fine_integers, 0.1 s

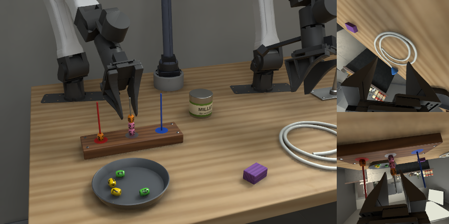R 348 -133 879, 75 30 -59, -37 93 0, 34. L 323 300 910, 54 -1 -84, -56 74 -37, 75. Camera 1150 -115 1277, -89 9 -45, 10 99 -1
34777,-13266,87863,-4130,21677,2126,3390,32257,29961,90993,-9279,24309,-2842,7500

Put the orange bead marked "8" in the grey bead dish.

35576,-12735,87470,-4130,21677,2126,3390,32258,29961,90995,-9278,24309,-2842,7500
